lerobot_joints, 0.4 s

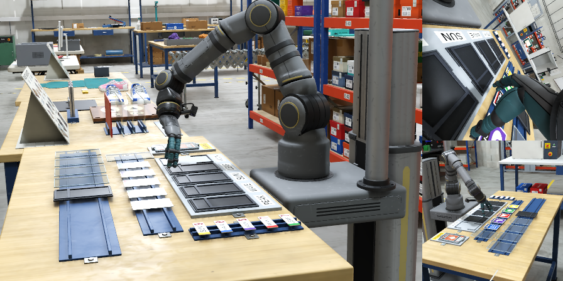R joints 64 21 31 112 29 67 -141, 384 -114 41, 19 1 -98, 2 100 1, 81, tips 12 -11 103, 18 89 104, 3 90 105. Torso joints 499. Base. Camera 651 1489 423, -22 -95 -20, -97 23 -2
{"j1.pos": 64.1, "j2.pos": 20.5, "j3.pos": 31.2, "j4.pos": 112.0, "j5.pos": 28.5, "j6.pos": 66.7, "j7.pos": -141.3, "grip.pos": 100, "thumb_x.pos": 12.4, "thumb_y.pos": -10.9, "thumb_z.pos": 102.7, "index_x.pos": 17.7, "index_y.pos": 89.4, "index_z.pos": 104.0, "middle_x.pos": 3.3, "middle_y.pos": 89.5, "middle_z.pos": 105.2, "t1.pos": 498.5, "forward.pos": 0.0, "left.pos": 0.0, "turn_left.pos": 0.0}

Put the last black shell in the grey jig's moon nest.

{"j1.pos": 47.2, "j2.pos": 33.8, "j3.pos": 32.2, "j4.pos": 93.3, "j5.pos": 23.8, "j6.pos": 63.9, "j7.pos": -122.8, "grip.pos": 99, "thumb_x.pos": 12.5, "thumb_y.pos": -11.5, "thumb_z.pos": 102.7, "index_x.pos": 17.7, "index_y.pos": 90.2, "index_z.pos": 103.6, "middle_x.pos": 3.3, "middle_y.pos": 89.5, "middle_z.pos": 105.2, "t1.pos": 498.5, "forward.pos": 0.0, "left.pos": -0.1, "turn_left.pos": 0.0}
